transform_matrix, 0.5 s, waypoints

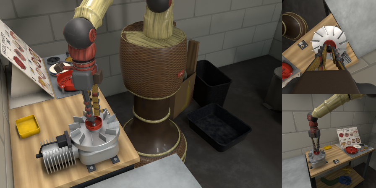R 284 -707 168, 0 1 -100, 53 -85 -1, 18. Base. Camera 831 -1110 718, -52 62 -58, 77 64 0
matrix: 0.845 0.535 -0.002 0.284 0.535 -0.845 0.007 -0.707 0.002 -0.007 -1.000 0.168; gripper: 0.018
base: 0.000 0.000 0.000

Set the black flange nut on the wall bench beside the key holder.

matrix: 0.845 0.535 -0.003 0.284 0.535 -0.845 0.008 -0.706 0.002 -0.008 -1.000 0.188; gripper: 0.009
